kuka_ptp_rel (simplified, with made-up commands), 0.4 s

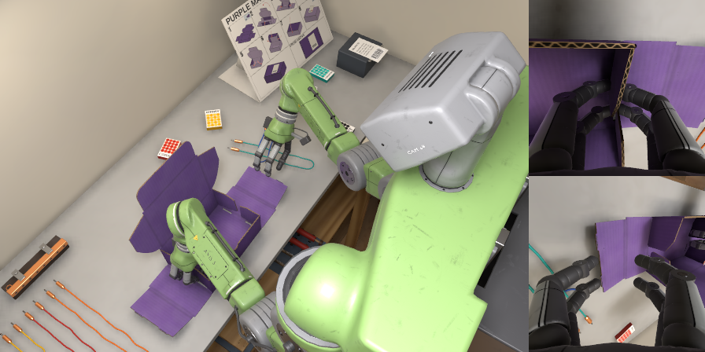R joints 27 3 44 49 84 -141 -56, 491 -280 858, 0 52 -85, -1 85 52, 48, tips 18 -33 146, 18 32 146, -18 32 146, -18 -32 146. L joints -19 -6 46 55 34 -120 -31, 485 91 801, 1 12 -99, -1 99 12, 0, tips 18 0 143, 18 -14 144, -18 -6 141, -18 8 142. Torso joints 745. Base. Camera 1 453 2043, 33 -48 -81, -83 -56 0

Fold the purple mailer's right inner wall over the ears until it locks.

R: PTP_REL {A1 0.67, A2 0.93, A3 -0.97, A4 -1.00, A5 -0.14, A6 0.57, A7 -0.85}
R: GRIP(48.1)
L: PTP_REL {A1 -0.05, A2 0.05, A3 -0.02, A4 -0.04, A5 -0.01, A6 0.02, A7 0.04}
